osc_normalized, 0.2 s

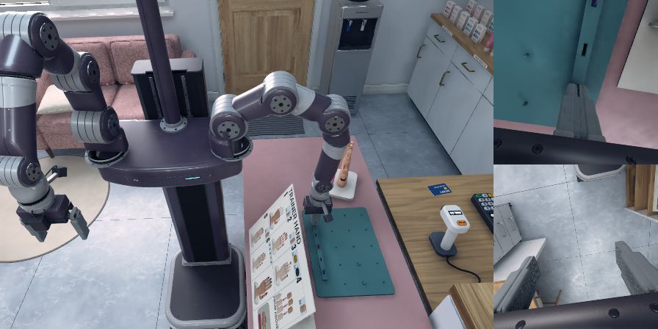R 342 -230 409, 0 0 -100, 0 100 0, 94. L 80 482 40, 0 -1 -100, -1 -100 1, 1. Base. Camera 834 220 1105, -71 1 -70, 4 100 -3

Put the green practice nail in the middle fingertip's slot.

[0.000, 0.000, 0.000, 0.000, 0.000, 0.000, -1.00, -0.011, 0.006, 0.116, 0.000, 0.000, 0.000, 1.00, 0.000, 0.000, 0.000]
